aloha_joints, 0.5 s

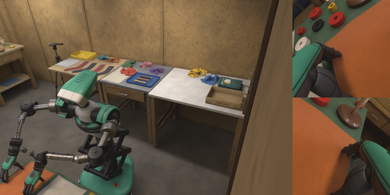R joints 107 62 -100 105 61 -53 55, 614 -233 13, 3 7 -100, 100 2 3, 96, tips 15 -12 123, 21 106 124, 4 108 125, -13 107 122, -28 104 102. L joints 93 22 -82 91 45 -74 69, 617 -24 12, 2 -7 -100, -100 7 -3, 96, tips 15 12 123, 21 -102 125, 4 -109 125, -13 -107 121, -29 -104 102. Torso joints 142. Base. Camera 998 1048 1164, -73 -43 -53, -47 88 -5
[1.621, 0.385, -1.437, 1.590, 0.780, -1.291, 1.206, 1.00, 0.015, 0.012, 0.123, 0.021, -0.102, 0.125, 0.004, -0.109, 0.125, -0.013, -0.107, 0.121, -0.029, -0.104, 0.102, 1.876, 1.078, -1.744, 1.833, 1.060, -0.922, 0.954, 1.00, 0.015, -0.012, 0.123, 0.021, 0.106, 0.124, 0.004, 0.108, 0.125, -0.013, 0.107, 0.122, -0.028, 0.104, 0.102, 0.142, 0.000, 0.000, 0.000]

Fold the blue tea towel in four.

[1.683, 0.383, -1.367, 1.606, 0.869, -1.380, 1.157, 0.70, 0.015, -0.007, 0.124, 0.021, -0.087, 0.126, 0.004, -0.084, 0.125, -0.013, -0.084, 0.121, -0.028, -0.090, 0.109, 1.943, 1.090, -1.677, 1.850, 1.179, -1.032, 0.880, 0.63, 0.015, 0.013, 0.125, 0.021, 0.084, 0.126, 0.004, 0.085, 0.125, -0.013, 0.085, 0.122, -0.028, 0.093, 0.108, 0.142, 0.000, 0.000, 0.000]
